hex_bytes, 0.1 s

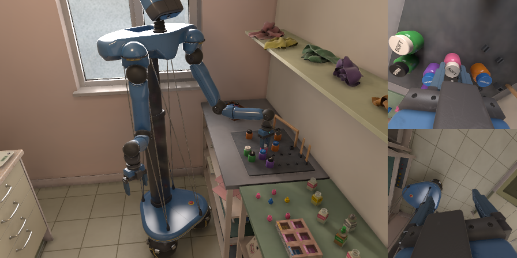R -306 955 1078, 0 100 -7, -70 -5 -71, 94. L 441 1021 1541, 0 100 0, 86 0 51, 35. Base. Camera 1947, -1 50 87, 100 2 0

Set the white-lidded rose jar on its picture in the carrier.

80080080080080080000080A7FD7A7800800800FF8800800800
